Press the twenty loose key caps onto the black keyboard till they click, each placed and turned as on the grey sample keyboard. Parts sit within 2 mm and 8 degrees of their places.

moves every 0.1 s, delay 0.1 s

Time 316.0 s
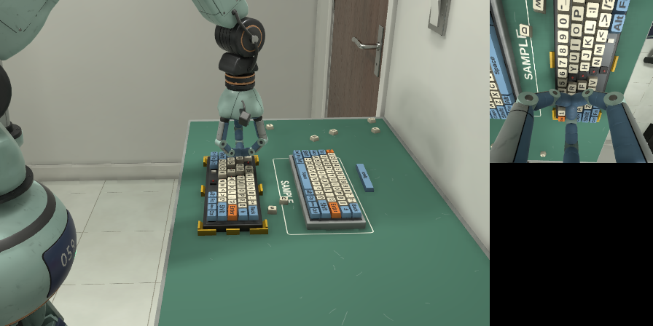C526 R496619501500600500409500541000t500492633i507503633m494503633e450490469

Rm503498498 B500513500
B500516500
Ri498498498 B500519500
B500522500
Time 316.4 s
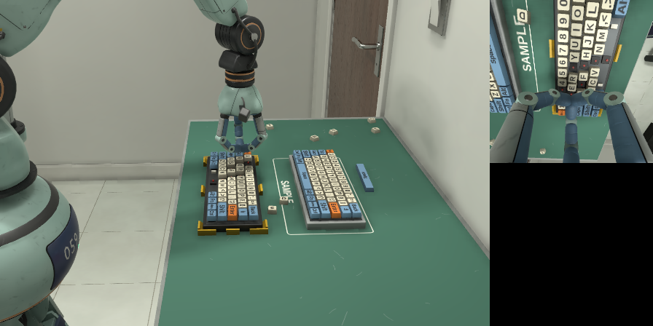C526 R496619506500600500409500541000t500492633i507503633m494503633e450490473

B500524500
B500526500
B500527500
B500530500
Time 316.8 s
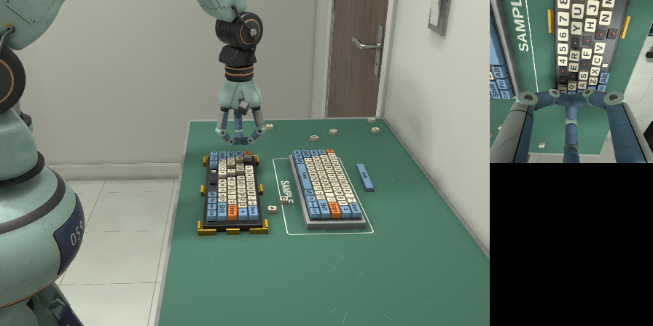C526 R495619517500600500409500541000t500492633i507503633m494503633e449490484

B500532500
Rm502498498 B500534500
Rt500502498 B500535499
B500536499
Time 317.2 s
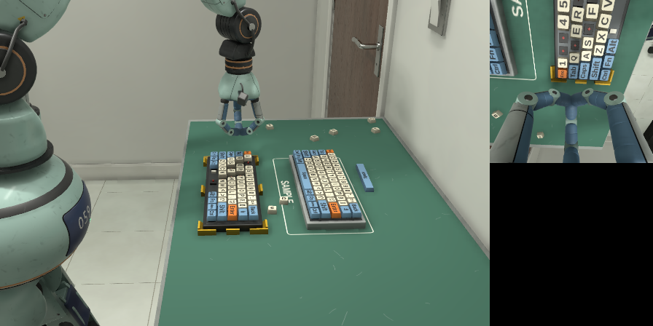C526 R495619530500600500409500541000t500492633i507503633m494503633e449490498

B500537500
B500538500
B500538500
B500539500
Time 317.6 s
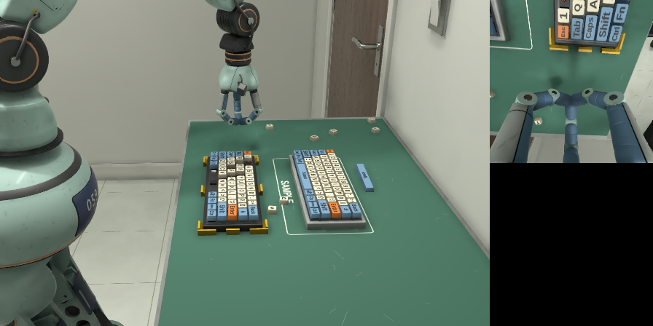C526 R494619547500600500409500541000t500491633i507503632m494503633e448490514

B500539500
B501539500
Ri497499498 B501539500
R500500500 B500539500
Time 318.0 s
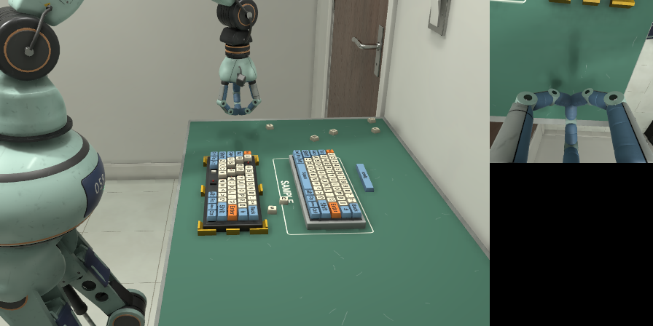C526 R494619564500600500409500541000t500491633i507503632m494503633e448490531

B500537500
B500536500
B500535500
B500534500
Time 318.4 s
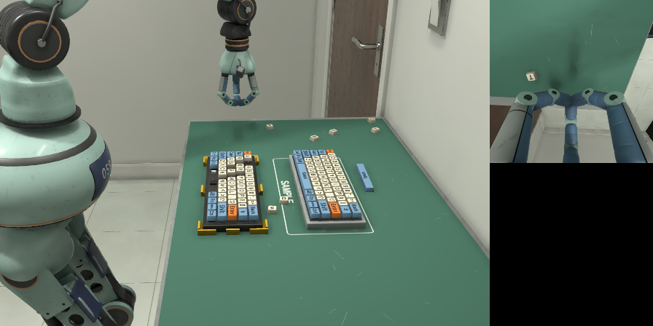C526 R493619580500600500409500541000t500491633i507503632m494503633e448490548

B500532500
B500530500
B500528500
B500526500
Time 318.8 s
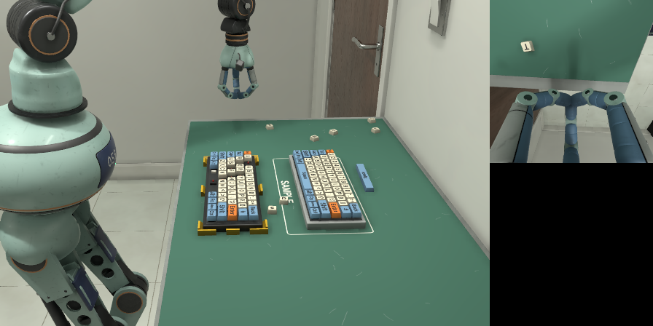C526 R493619595500600500409500541000t500491633i507503632m494503633e447490562

B500524500
B500521500
Rm503498498 B500518499
B500516499
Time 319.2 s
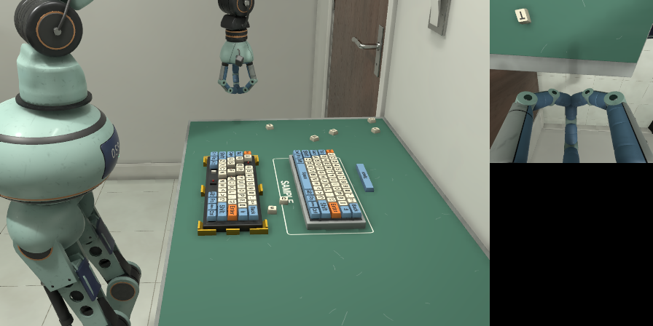C526 R493619606500600500409500541000t500491633i507503632m494503633e447490573

B500513500
B500511501
B500508500
B500504500
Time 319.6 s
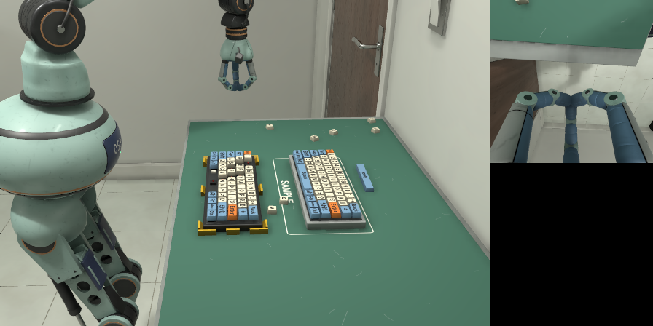C526 R492619611500600500409500541000t500491633i507503632m494503633e447490579

hold
hold
R509496494500510500500i498499498m502499498
R519493487500522500500t500497499i503502499m497502499
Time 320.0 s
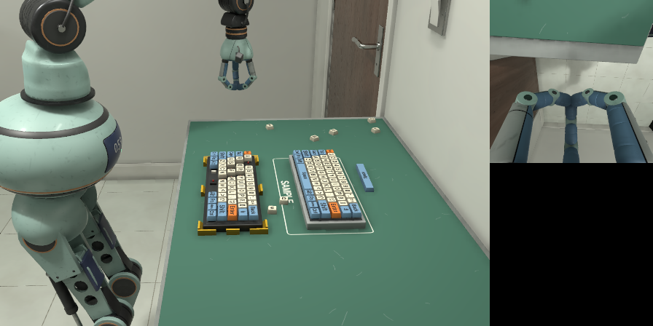C526 R493619612500600500410500543000t500491633i507503632m494503633e447490579

R529495480500533500500t500487500i512507500m488507500
R535498475500541500500t500482500i516509500m483509500
R540500473500546500500i513508501m486508501
R542502471500549500500
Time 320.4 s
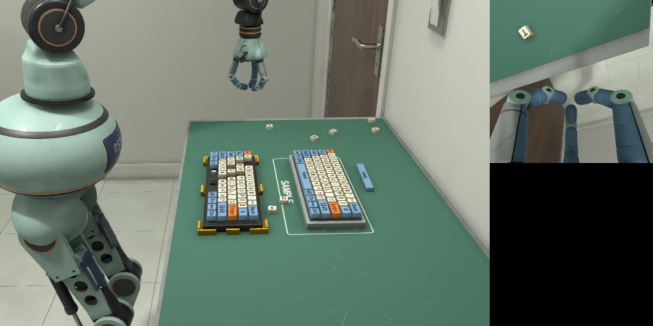C526 R504617604500600500437500578021t500480633i516508632m485508632e451492575

R543504470500549500500t500498500m497502500
R543505470500550500500
R543505470499550500500
R543505470499550500500t500501500m501500500
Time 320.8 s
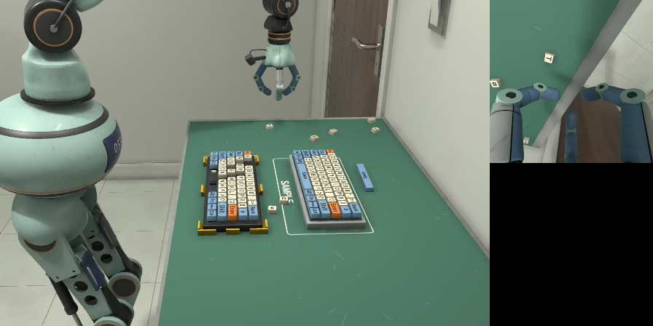C526 R523618591500600500508500600037t500473633i523513633m477513633e461499569

R542507471500549500500i499500500
R543508470500550499500
R543509470500550499500
R542510471500549500500
